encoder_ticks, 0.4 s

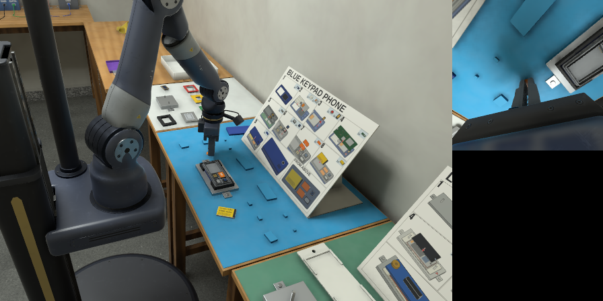R joints -21 28 113 0 39 46, 371 118 813, 0 0 -100, -43 -91 0, 5. Torso joints 426. Base. Camera -4 -788 1460, 36 76 -55, 92 -39 7
1813,2365,3337,2048,2487,2570,5,426,0,0,2048

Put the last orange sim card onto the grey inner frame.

1798,2351,3373,2046,2469,2363,8,426,0,0,2048
